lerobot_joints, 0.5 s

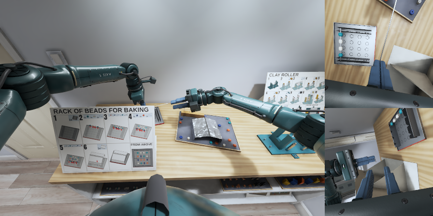R joints 69 42 -82 76 -33 46 3, 568 -83 198, 16 92 -36, 1 -37 -93, 24. L joints 96 17 -110 62 -67 68 -46, 582 71 170, 2 -21 -98, -100 -7 0, 1. Torso joints 485. Base. Camera 113 -3 572, 76 -3 -65, -4 -100 0
{"right_j1.pos": 69.4, "right_j2.pos": 42.1, "right_j3.pos": -82.3, "right_j4.pos": 75.9, "right_j5.pos": -33.4, "right_j6.pos": 45.7, "right_j7.pos": 2.7, "right_grip.pos": 22, "left_j1.pos": 96.3, "left_j2.pos": 16.7, "left_j3.pos": -109.9, "left_j4.pos": 62.4, "left_j5.pos": -67.4, "left_j6.pos": 68.2, "left_j7.pos": -45.7, "left_grip.pos": 0, "t1.pos": 485.3, "forward.pos": 0.0, "left.pos": 0.0, "turn_left.pos": 0.0}

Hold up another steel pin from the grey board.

{"right_j1.pos": 73.4, "right_j2.pos": 37.8, "right_j3.pos": -85.7, "right_j4.pos": 67.7, "right_j5.pos": -43.1, "right_j6.pos": 54.7, "right_j7.pos": -8.1, "right_grip.pos": 22, "left_j1.pos": 96.3, "left_j2.pos": 16.7, "left_j3.pos": -110.0, "left_j4.pos": 62.4, "left_j5.pos": -67.4, "left_j6.pos": 68.2, "left_j7.pos": -45.7, "left_grip.pos": 0, "t1.pos": 485.3, "forward.pos": 0.0, "left.pos": 0.0, "turn_left.pos": 0.0}
